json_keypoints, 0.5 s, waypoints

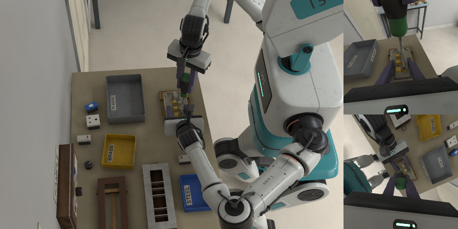R 387 -21 192, 1 -1 -100, 86 -51 1, 29. L 402 -49 29, 9 -85 -51, -99 -11 0, 50. Base. Camera 510 872 1243, -6 -59 -80, -100 2 5
{"right": {"points": [386.5, -20.4, 312.2, 366.1, -8.6, 192.0, 408.2, -33.4, 192.4]}, "left": {"points": [391.3, 54.0, 90.5, 367.4, -52.2, 29.0, 437.3, -44.8, 29.2]}, "base": [0.0, 0.0, 0.000]}

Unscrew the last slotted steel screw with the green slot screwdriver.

{"right": {"points": [390.8, -21.5, 310.3, 382.4, -27.7, 190.3, 398.8, -15.5, 190.3]}, "left": {"points": [391.3, 54.5, 83.5, 366.6, -50.1, 19.6, 436.5, -42.9, 19.5]}, "base": [-0.1, 0.0, 0.000]}
